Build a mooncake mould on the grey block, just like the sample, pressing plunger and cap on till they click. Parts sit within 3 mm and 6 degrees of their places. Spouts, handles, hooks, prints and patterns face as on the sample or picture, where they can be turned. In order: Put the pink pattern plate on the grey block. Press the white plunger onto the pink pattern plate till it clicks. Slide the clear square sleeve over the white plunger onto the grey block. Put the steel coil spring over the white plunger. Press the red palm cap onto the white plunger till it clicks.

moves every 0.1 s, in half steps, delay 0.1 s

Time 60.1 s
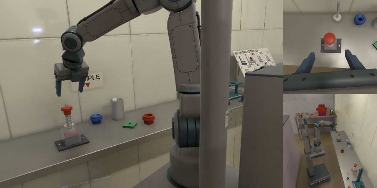C514 R430543454469586541579499561076e528467404

hold
hold
hold
hold
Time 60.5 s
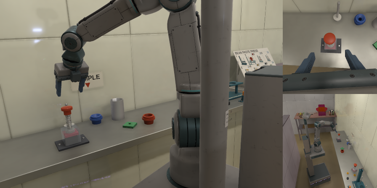C514 R430543454469586541579499561076e528467404

hold
hold
hold
hold
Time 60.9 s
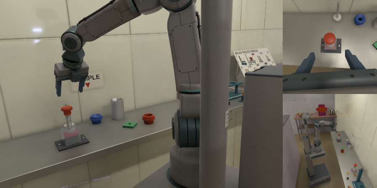C514 R430543454469586541579499561076e528467404

done
